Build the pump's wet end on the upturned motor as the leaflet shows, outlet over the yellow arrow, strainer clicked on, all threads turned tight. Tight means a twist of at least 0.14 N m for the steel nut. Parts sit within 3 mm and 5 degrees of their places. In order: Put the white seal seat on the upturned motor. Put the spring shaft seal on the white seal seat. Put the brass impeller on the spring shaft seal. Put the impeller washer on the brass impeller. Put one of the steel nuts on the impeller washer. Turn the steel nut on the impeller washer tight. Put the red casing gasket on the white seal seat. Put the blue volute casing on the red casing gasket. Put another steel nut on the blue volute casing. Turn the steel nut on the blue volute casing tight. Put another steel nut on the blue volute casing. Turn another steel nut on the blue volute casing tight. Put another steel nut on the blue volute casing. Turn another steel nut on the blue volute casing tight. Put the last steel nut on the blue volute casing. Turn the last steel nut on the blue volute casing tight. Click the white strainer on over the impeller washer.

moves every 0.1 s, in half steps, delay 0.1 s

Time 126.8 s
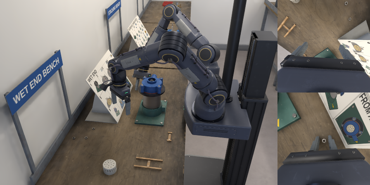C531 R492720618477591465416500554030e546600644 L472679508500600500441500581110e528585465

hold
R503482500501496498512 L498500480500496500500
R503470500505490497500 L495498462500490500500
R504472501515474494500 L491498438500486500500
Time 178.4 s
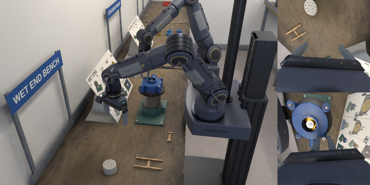C531 R503668571499600500400499503025e562570604 L467679487501600500424500565110e531585459

R510462535 L443536523512436495500
R516476560 L433544528512424495460
R522488580 L426548530515418497460
R523500586 L421548530516414500471
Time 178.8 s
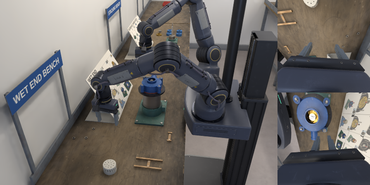C531 R504660577499600500400499503025e569568608 L456687491503600509404500528071e520593462

R521506575 L422546529516416503500
R517506558 L419546529516416506500
R513504541 L417546528516416508500
R508502522 L414546525515416510500
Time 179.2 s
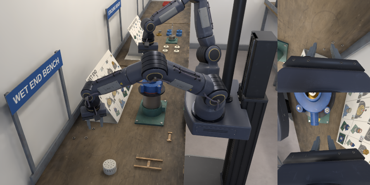C531 R508661593499600500400499503025e576567614 L439698497493598520406500466042e510604466

L417546522513416513500
L421544520511418515500
L427540520509424515500
L435534516506434515500
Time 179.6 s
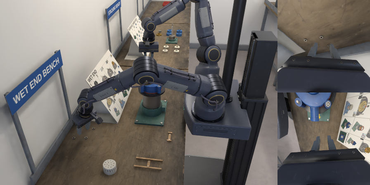C531 R509662596499600500400499503025e577567615 L421708502474594519442501418042e502612475

L446526512503446513500
L461518507502460510500
L475512505502474507500
L489504501499486504500
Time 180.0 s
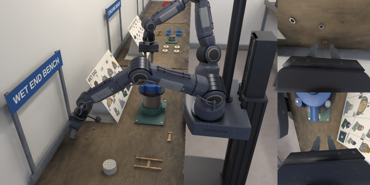C531 R509662596499600500400499503025e577567615 L409714505460591509479500402042e497618488

L499500502
hold
hold
hold
